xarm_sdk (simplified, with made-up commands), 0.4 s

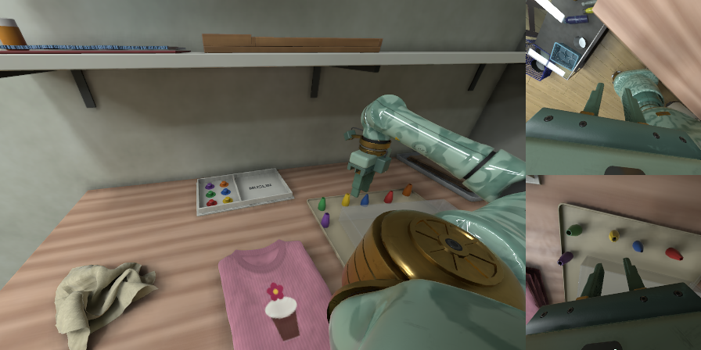R 180 -629 88, 0 1 -100, -43 -90 -1, 35. L 402 199 134, 0 0 -100, -34 -94 0, 34. Base. Head -60 31. Camera 180 -78 424, 43 -74 -52, -87 -50 0
right.set_servo_cartesian([180.4, -629.1, 87.5, -179.3, 0.2, -25.2])
right.set_gripper_position(273)
left.set_servo_cartesian([401.8, 199.2, 133.9, 179.8, -0.2, -20.1])
left.set_gripper_position(263)
base.move(0.0, 0.0, 0.0)
head.move(-60.1, 31.1)

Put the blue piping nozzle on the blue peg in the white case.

right.set_servo_cartesian([147.6, -679.4, 80.5, -179.9, 0.3, -25.2])
left.set_servo_cartesian([402.1, 199.2, 133.9, 179.9, -0.2, -20.1])
